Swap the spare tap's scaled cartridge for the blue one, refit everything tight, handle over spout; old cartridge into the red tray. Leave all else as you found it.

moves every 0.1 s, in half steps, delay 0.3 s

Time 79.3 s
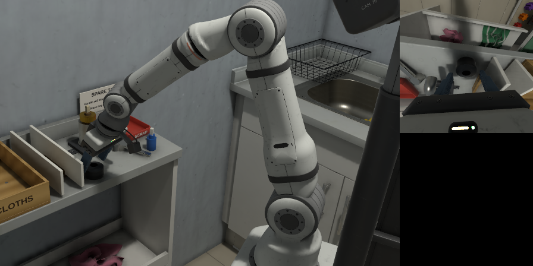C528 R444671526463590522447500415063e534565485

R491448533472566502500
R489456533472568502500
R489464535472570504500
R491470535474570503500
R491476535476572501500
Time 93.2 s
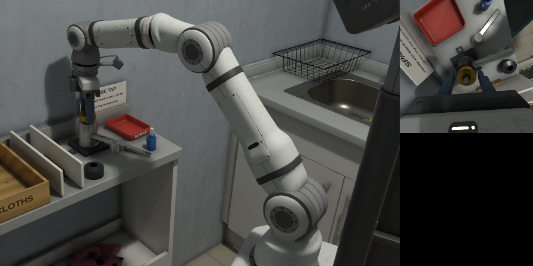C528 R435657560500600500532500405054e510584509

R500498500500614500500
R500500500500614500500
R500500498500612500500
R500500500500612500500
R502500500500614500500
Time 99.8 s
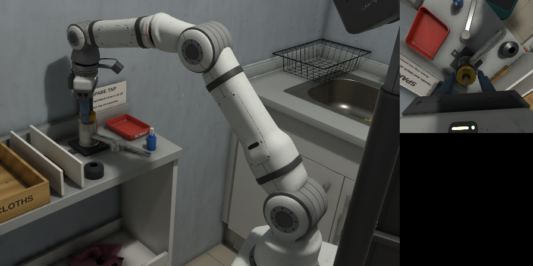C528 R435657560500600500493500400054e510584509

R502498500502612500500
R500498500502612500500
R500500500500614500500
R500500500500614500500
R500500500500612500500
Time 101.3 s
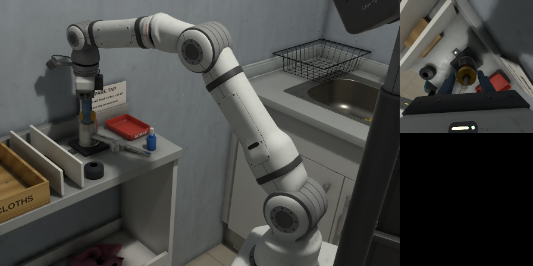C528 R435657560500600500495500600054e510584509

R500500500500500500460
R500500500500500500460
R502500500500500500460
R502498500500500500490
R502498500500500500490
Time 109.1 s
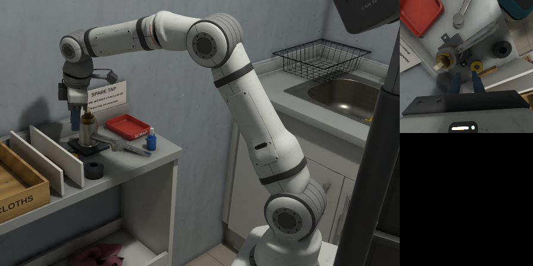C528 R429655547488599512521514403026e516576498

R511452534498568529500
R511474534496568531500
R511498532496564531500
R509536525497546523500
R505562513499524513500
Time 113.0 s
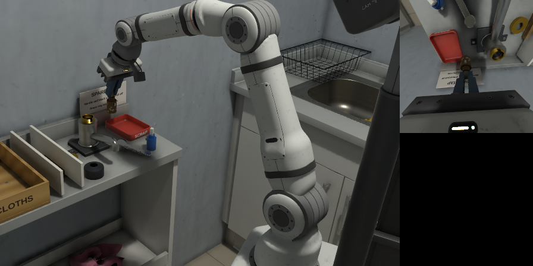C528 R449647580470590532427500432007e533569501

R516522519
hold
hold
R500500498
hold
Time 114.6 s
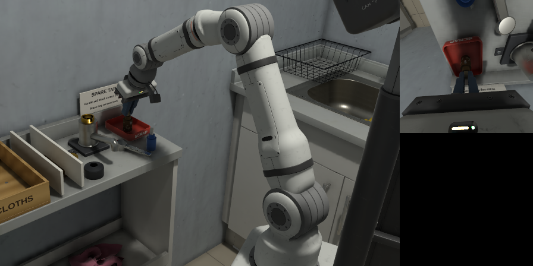C528 R458666590471590532427500432007e531573510

hold
hold
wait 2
R500476500
R503452495500506500500
R518446480496524499500
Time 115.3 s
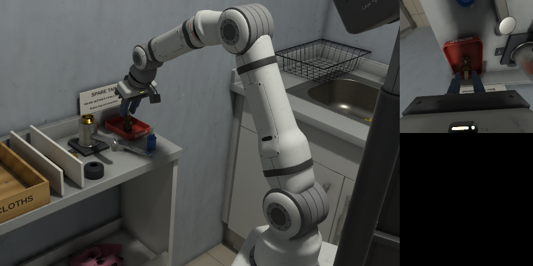C528 R458666590471590532427500432025e531573510

R534462460491544498500
R545478450491558496500
R549488443491564496500
R551498442493568497500
R551504442497570496500
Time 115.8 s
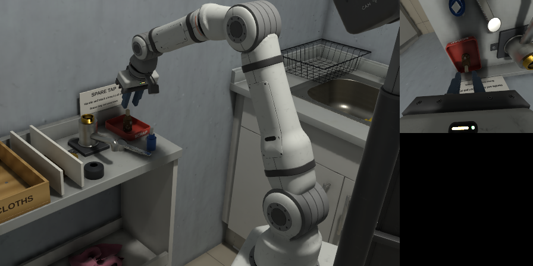C528 R461657586477591533417499444025e535569504

R548508445502566498500
R543512450504560497500
R536514460504548499500
R526516470504534499500
R515512485502518500500
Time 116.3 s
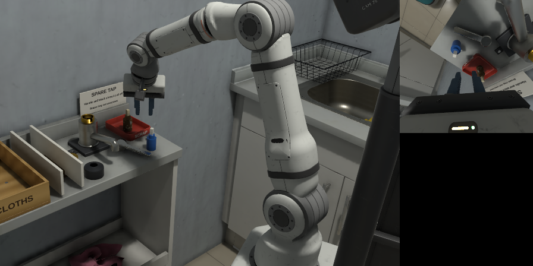C528 R474657571500593537400500500025e539565495

R505506495500508500500
hold
hold
hold
R500516498500502500500
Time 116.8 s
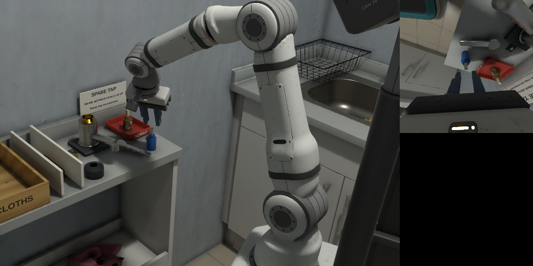C528 R480660564510592538404500526025e539564492

R500532498500504500500
R500538498
R500530500
R502516500
R500506500
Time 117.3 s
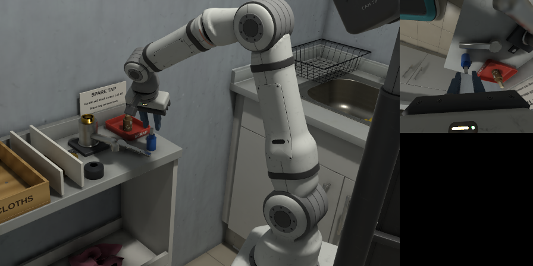C528 R479664564511592537404500528025e538565493

hold
R500500500500500500474
hold
hold
hold
hold
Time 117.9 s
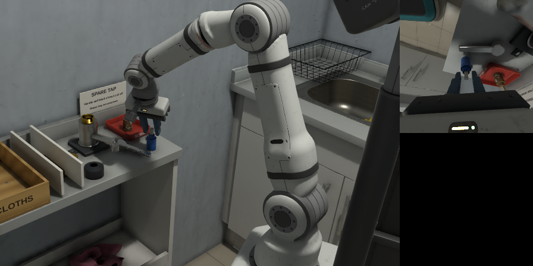C528 R480667564511592537404500528025e536566494

hold
hold
hold
R496476499498494498500
R489452498493484495500
R477442497486462493500
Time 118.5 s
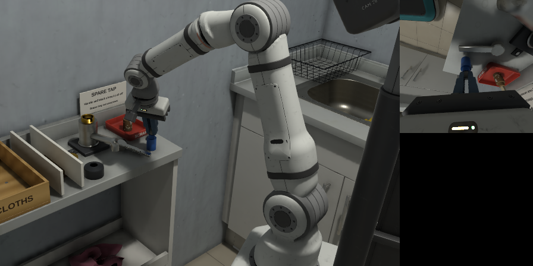C528 R480667564511592537404500528007e536566494

R463452498479442490500
R454458497477428488500
R454464495478424490500
R454466495478424492500
R454468497480424494500
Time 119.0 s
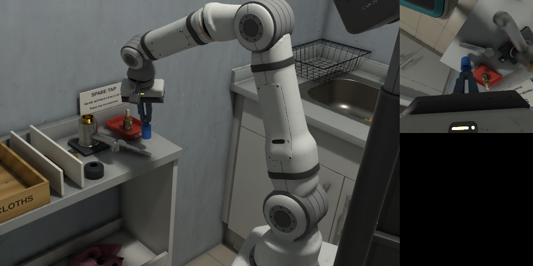C528 R474656564506595529400507497007e538565493

R452472496481422498500
R454472495484420501500
R454474495485420505500
R454474495487422507500
R454476495488422509500
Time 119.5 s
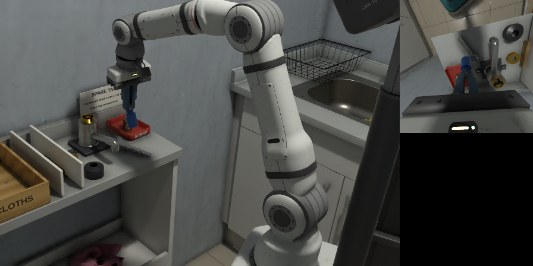C528 R462648562496599512426505433007e534567498

R454476495490422510500
R454478495491422514500
R454480495492422518500
R454482495494422522500
R454484495497424523500
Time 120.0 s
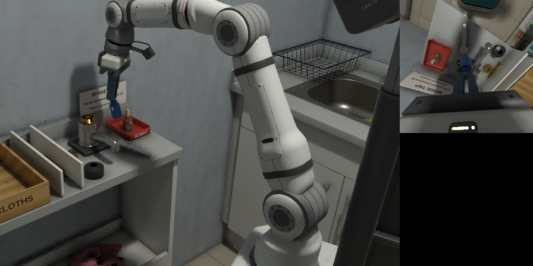C528 R450641561486599495487493401007e528572504

R456488495497428523500
R460494496499434523500
R469506496500448520500
R479514496499464516500
R489510498500480510500
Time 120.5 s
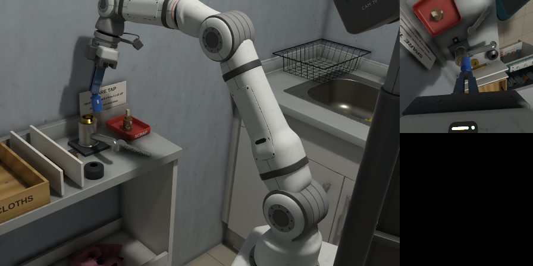C528 R438637560477595478553494415007e522578511

R496504501
hold
hold
R500500500
hold
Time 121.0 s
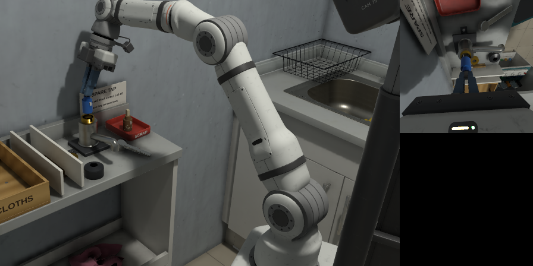C528 R434639560473592473571500430007e519581514

hold
R502506498
R502512498498500502500
R502516498
R500516500
R500520500
R500524500
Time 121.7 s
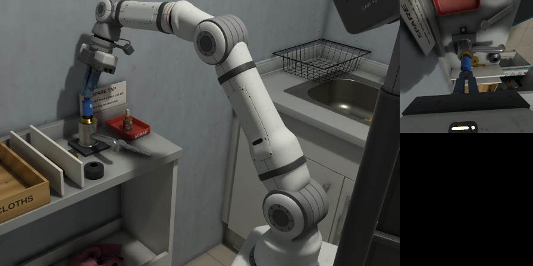C528 R434641559472592472571500430007e519581514

R500526500
R500526500
R502526500
R502522500
R502518500
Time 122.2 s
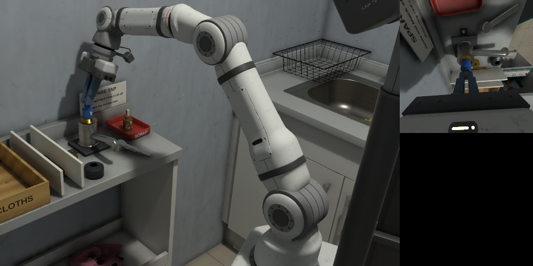C528 R434647560472592472571500430007e519581514

R500512500
R500508500
R500508500
hold
hold
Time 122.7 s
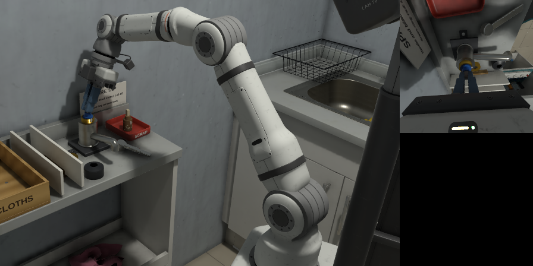C528 R434651560472592472571501430007e518582515

hold
R500504500500500500522
R500500500
R500498500
hold
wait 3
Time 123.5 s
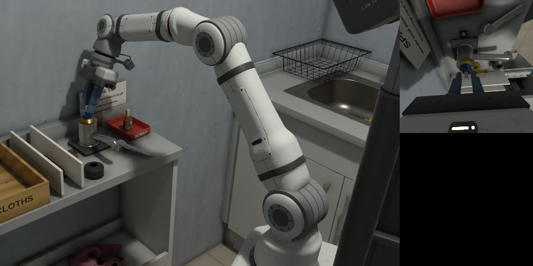C528 R434651560472592472571501430026e518582515

R500500500
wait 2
R500474500
R500452498502500498524
R496450489509498492500
R490472473517498484500
R487512458525498474500
R485548448531496471500
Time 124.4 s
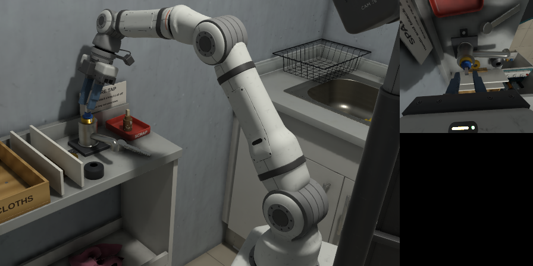C528 R434647560472592473571501430029e519581514

R483574446529496471500
R481580447524498477500
R484580452515498485500
R485576456509500492500
R489564468
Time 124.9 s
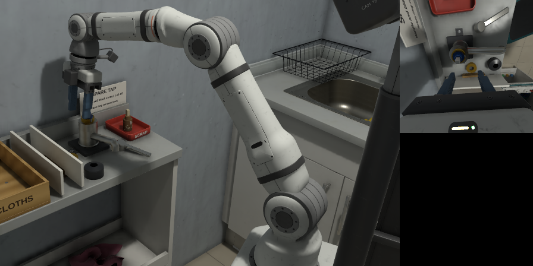C528 R430652549493599492573500431053e513581505

R491550475
R495528487
hold
hold
hold
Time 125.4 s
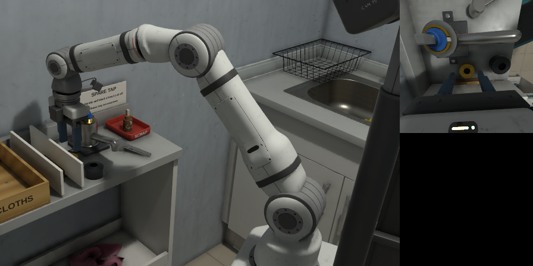C528 R427670539501600500573500431053e506584501

hold
R500520500
R500538500
R500546500
R500536502
R502520500
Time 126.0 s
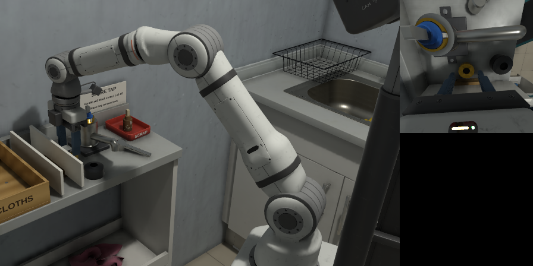C528 R426672539500600500573500431053e505584501

hold
R500498500
R500498500500498500460
R500500500500498500460
R500500500500500500460
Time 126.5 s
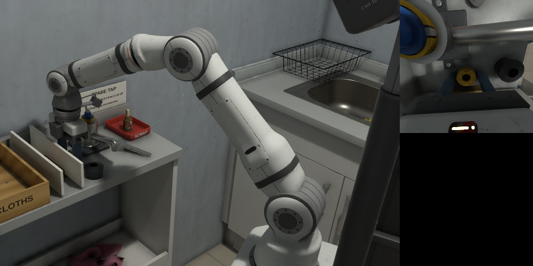C528 R426680539500600500573500431053e503586502

R500500500500500500460
R500500500500500500490
R500500500500500500490
R500500500500500500490
hold
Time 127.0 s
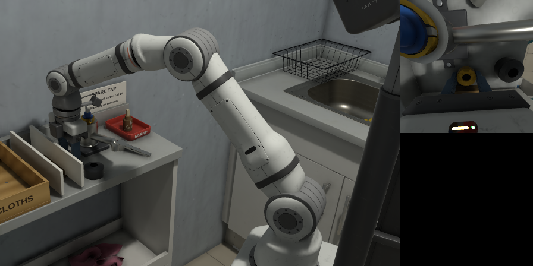C528 R426680539500600500573500432043e503586502

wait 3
R500478500
R500454502500498500500
R504426509500490500500
R508412519500480500500
R510408529500470500500
R511410534500460500500
R515416540500454500500
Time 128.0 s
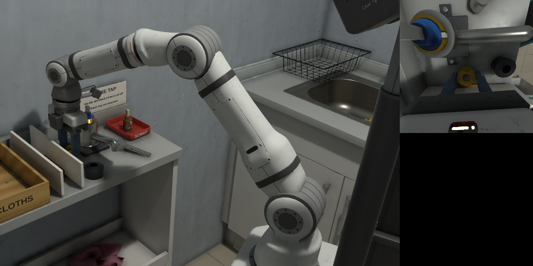C528 R427672539500600500575500434043e506584501

R517420543500450500500
R518428547500444500500
R519440549500442500500
R516464548500444500500
R517488543500450500500
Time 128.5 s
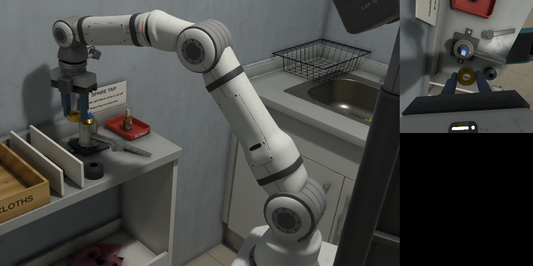C528 R430651547500600500592500460043e510581503

R511516530500466500500
R507532515500482500500
R501526504
R500510500500498500500
R500500500
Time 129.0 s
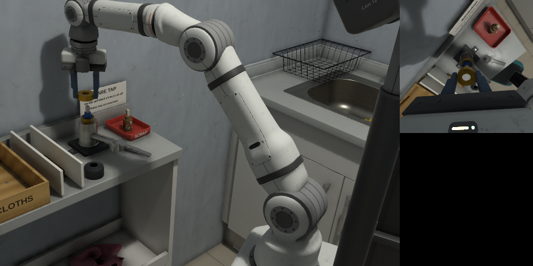C528 R434642560500600500600500509043e511583508

hold
hold
hold
R502504500
R502510502
R502518502
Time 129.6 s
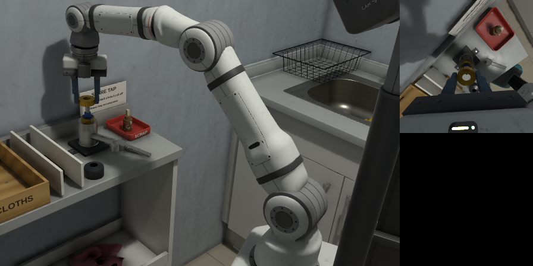C528 R435645560500600500599500512043e511583508

R500522500
R500524500
R500524500
R502524500
R500522500
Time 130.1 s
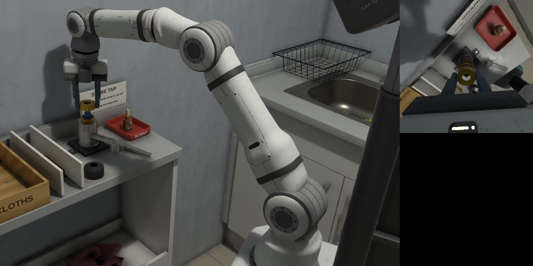C528 R435649560500600500599500512043e511583509

R500518500
R500514500
R500510500
R502510500
hold
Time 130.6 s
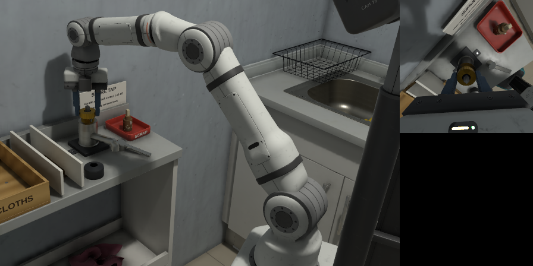C528 R435655560500600500599500512043e511584509

R502502498500508500500
R502502498500546500500
R502504498500588500500
R502502498500610500500
R502502498500616500500
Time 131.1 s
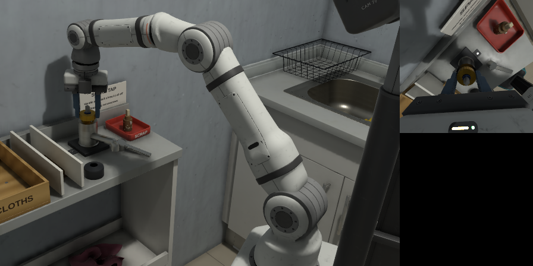C528 R435656561500600500600500507043e511584509

R502502498500618500500
R500502498500618500500
R500502498500616500500
R500502498502616500500
R500502498502616500500
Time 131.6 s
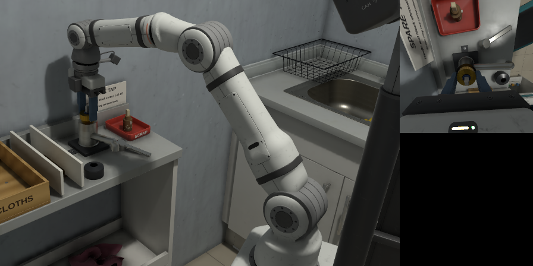C528 R435656560500600500562500421043e511584509

R500502500502616500500
R500502500502616500500
R500502500502616500500
R500502500502616500500
R500502500502616498500
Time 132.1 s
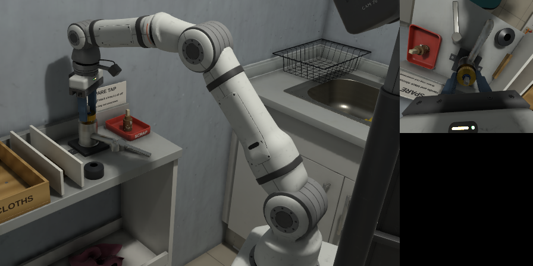C528 R435656560500600500464500407043e511584509

R500502500502616498500
R500502500502616498500
R500502500502616498500
R500502500500616498500
R502502500500616498500
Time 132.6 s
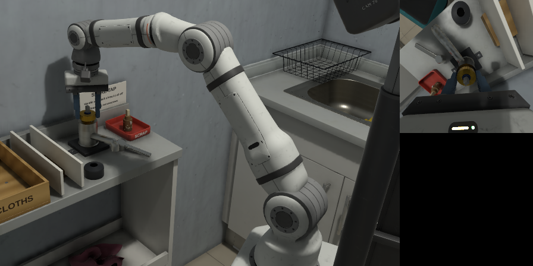C528 R435657560499600500401499483043e511584509

R502502500500616498500
R502502500500616498500
R502502500500616498500
R502502500500616500500
R502502500500608500511
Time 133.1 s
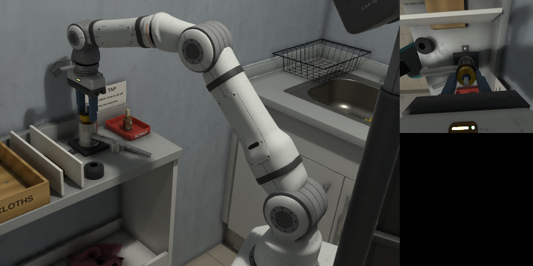C528 R435657560500600500427500569043e511584509

R502502500500570498500
R502502500500528498500
hold
hold
hold
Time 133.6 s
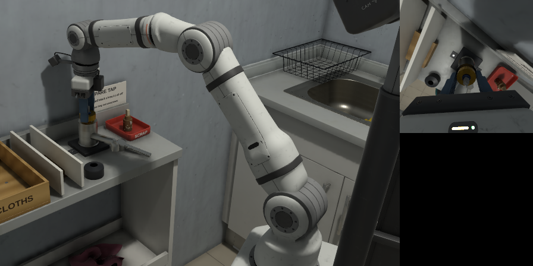C528 R435657560500600500511500599050e511584509

R500498500500454500500
R500498500500408500500
R500498500500386500500
R502498500498386500500
R502498500498384500500
R500500500500384500500
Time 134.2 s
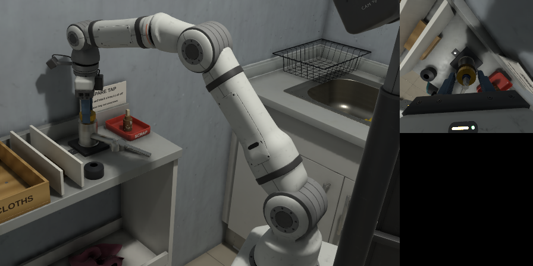C528 R435657560500600500481500598054e510584509

R500500500500384500500
R500500500500384500500
R500498500498384500500
R500498500498386500500
R500500500500386500500
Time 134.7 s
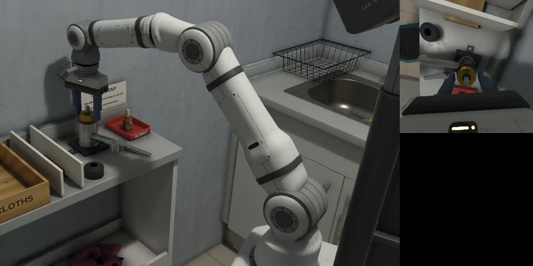C528 R435657560500600500406500534054e511584509

R502500500500384500500
R500500500500384500500
R500500500500384500500
R500500500500384500500
R500498500500384500500
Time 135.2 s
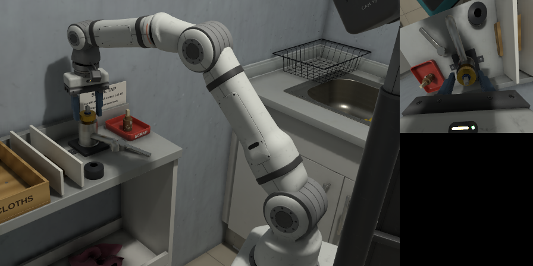C528 R435657560500600500422500437054e511584509

R500498500500386500500
R502500500500386500500
R502500500500384500500
R500500500500384500500
R500500500500384500500
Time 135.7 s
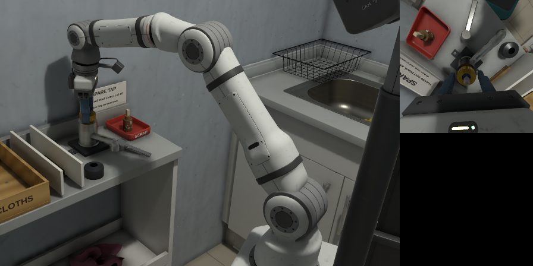C528 R435657560500600500514500401054e511584509

R500500500500384500500
R500498500500384500500
R500498500500392500460
R500500500500430500460
R500500500500472500460
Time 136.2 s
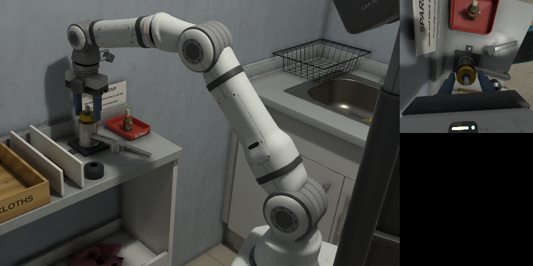C528 R435657560500600500592500461054e511584509

R502500500500496500460
R502500500500508500490
R502500500500546500490
R502500500500588500490
R502500500500612500500
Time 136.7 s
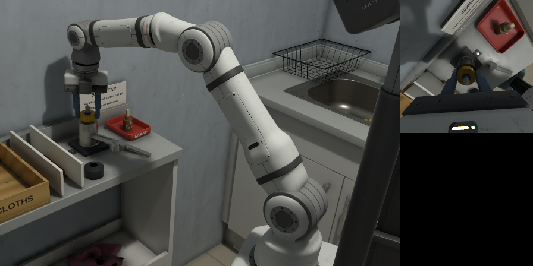C528 R435657560500600500599500512043e511584509

R502500500500616500500
R502500500500616500500
R502500500500616500500
R502500500500616500500
R502500500500616500500
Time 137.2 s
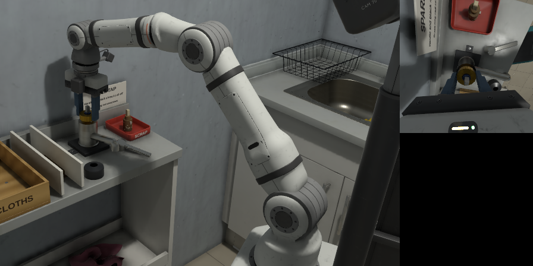C528 R435657560500600500583500444043e511584509

R502500500500616500500
R502500500500616498500
R502500500500616498500
R502500500502616500500
R502500500502616500500
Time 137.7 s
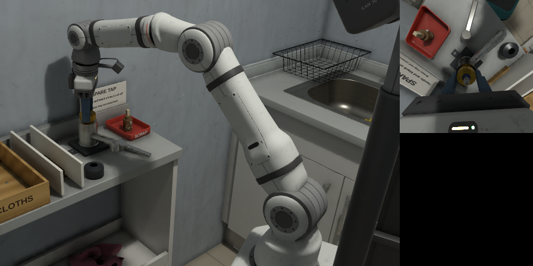C528 R435657560500600500494500400043e511584509

R502500500502616500500
R502500500500616498500
R502500500500616498500
R502500500502616498500
R502500500502616498500
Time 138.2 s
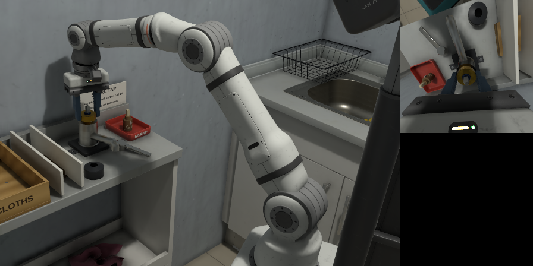C528 R435657560499600500411499454043e511584509

R502500500502616498500
R502500500500616498500
R502500500500616498500
R502500500500616498500
R502500500500616500500
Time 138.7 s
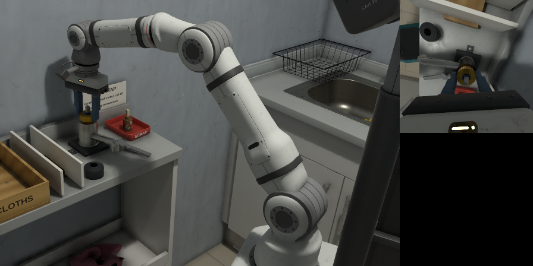C528 R435657560499600500415499552043e511584509

R502500500500608500511
R502500500500570498500
R502500500500528498500
hold
hold
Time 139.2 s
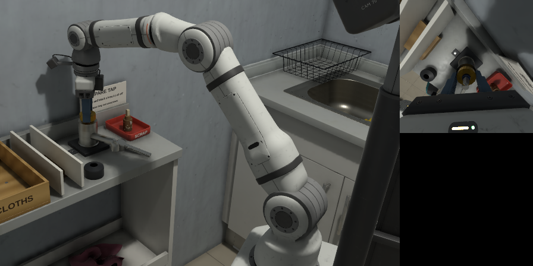C528 R435657560499600500500500600043e511584509

hold
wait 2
R500500500500454500500
R500500500500408500500
R500500500500386500500
R500498500498386500500
